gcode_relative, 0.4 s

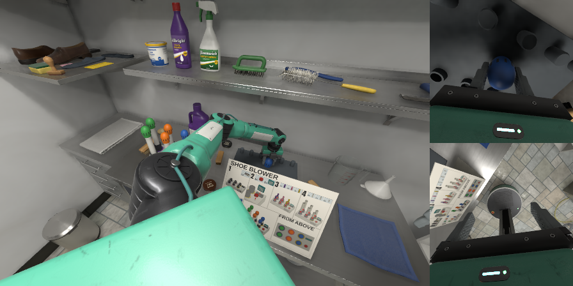R 500 -38 458, 0 0 -100, 0 -100 0, 110. L 669 520 45, 0 0 -100, 85 -53 0, 48. Base. Head 65 40. Camera 93 79 756, 32 69 -65, 91 -42 0

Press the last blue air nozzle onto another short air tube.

T1 G91 G1 X-0.2 Y0.1 Z0.1
T2 G91 G1 X-47.7 Y25.9 Z62.6 A0.0 B0.0 C1.3 S38.4
